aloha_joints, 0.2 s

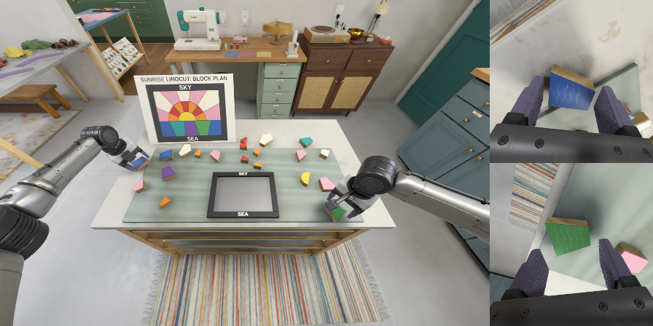R joints 83 64 -90 114 85 -85 103, 464 -324 808, 0 1 -100, 80 61 0, 66. L joints 78 46 -82 51 91 -73 -124, 676 456 775, 19 -15 -97, 76 -60 24, 66. Torso joints 255. Base. Head 0 52. Camera 235 0 1318, 62 0 -78, 0 -100 0
[1.360, 0.799, -1.425, 0.898, 1.595, -1.272, -2.172, 0.70, 1.451, 1.108, -1.572, 1.988, 1.482, -1.489, 1.804, 0.70, 0.255, 0.000, 0.000, 0.000, -0.001, 0.902]

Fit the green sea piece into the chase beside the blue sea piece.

[1.360, 0.799, -1.426, 0.898, 1.595, -1.272, -2.171, 0.50, 1.451, 1.108, -1.572, 1.988, 1.482, -1.489, 1.804, 0.70, 0.255, 0.000, 0.000, 0.000, -0.001, 0.903]
